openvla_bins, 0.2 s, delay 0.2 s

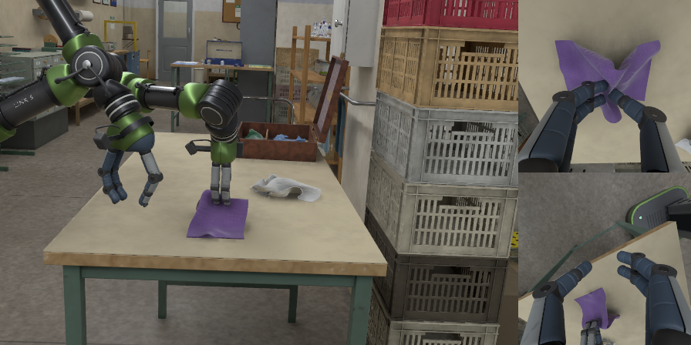R -235 42 1028, -5 97 25, -92 -14 36, 36, tips 0 -27 145, 12 26 147, -12 26 147. L -83 60 1263, -5 97 24, 11 -24 97, 0, tips 0 13 144, 12 -4 145, -12 -4 146. Base. Camera 1286, 5 -97 -25

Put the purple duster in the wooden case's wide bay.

128 128 128 128 128 128 72 128 128 128 128 128 128 128 128 128 129 122 131 128 131 129 0 128 128 128 128 128 128 128 128 128 128 128 128
